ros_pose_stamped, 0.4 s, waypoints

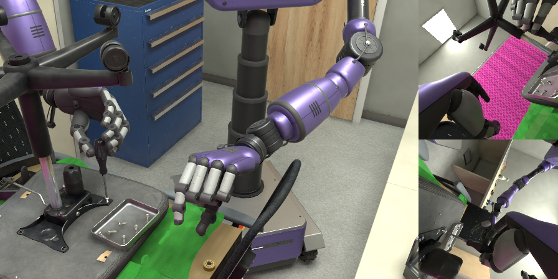R 530 -662 915, 97 -3 -25, 5 100 6, 26, tips 25 56 217, 36 107 219, 7 108 219, -21 102 213, -48 106 191. L 811 -474 846, 55 -51 -66, -27 64 -72, 45, tips 27 -33 218, 27 -131 220, 11 -76 130, -17 -70 116, -37 -68 104. Camera 1647 -705 1605, -81 26 -52, 29 96 2
right_pose: {position: {x: 0.5302, y: -0.6615, z: 0.9151}, orientation: {x: 0.038, y: 0.790, z: 0.010, w: 0.612}}
right_gripper: {position: 0.0257}
right_thumb: {thumb_x: 0.0251, thumb_y: 0.0555, thumb_z: 0.2175}
right_index: {index_x: 0.0362, index_y: 0.1068, index_z: 0.2191}
right_middle: {middle_x: 0.0071, middle_y: 0.1080, middle_z: 0.2189}
right_ring: {ring_x: -0.0214, ring_y: 0.1022, ring_z: 0.2128}
right_little: {little_x: -0.0477, little_y: 0.1056, little_z: 0.1914}
left_pose: {position: {x: 0.8113, y: -0.4744, z: 0.8462}, orientation: {x: -0.240, y: 0.878, z: -0.350, w: 0.219}}
left_gripper: {position: 0.0447}
left_thumb: {thumb_x: 0.0266, thumb_y: -0.0328, thumb_z: 0.2179}
left_index: {index_x: 0.0267, index_y: -0.1315, index_z: 0.2197}
left_middle: {middle_x: 0.0106, middle_y: -0.0759, middle_z: 0.1297}
left_ring: {ring_x: -0.0174, ring_y: -0.0705, ring_z: 0.1157}
left_little: {little_x: -0.0370, little_y: -0.0678, little_z: 0.1043}

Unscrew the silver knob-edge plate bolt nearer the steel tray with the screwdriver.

right_pose: {position: {x: 0.5330, y: -0.6669, z: 0.9180}, orientation: {x: -0.049, y: 0.791, z: 0.070, w: 0.606}}
right_gripper: {position: 0.0108}
right_thumb: {thumb_x: 0.0301, thumb_y: 0.0825, thumb_z: 0.2095}
right_index: {index_x: 0.0353, index_y: 0.0886, index_z: 0.2128}
right_middle: {middle_x: 0.0075, middle_y: 0.0995, middle_z: 0.2157}
left_pose: {position: {x: 0.8121, y: -0.4746, z: 0.8457}, orientation: {x: -0.240, y: 0.878, z: -0.350, w: 0.219}}
left_gripper: {position: 0.0453}
left_thumb: {thumb_x: 0.0266, thumb_y: -0.0327, thumb_z: 0.2178}
left_index: {index_x: 0.0264, index_y: -0.1320, index_z: 0.2196}
left_middle: {middle_x: 0.0106, middle_y: -0.0759, middle_z: 0.1293}
left_ring: {ring_x: -0.0176, ring_y: -0.0712, ring_z: 0.1153}
left_little: {little_x: -0.0368, little_y: -0.0689, little_z: 0.1029}
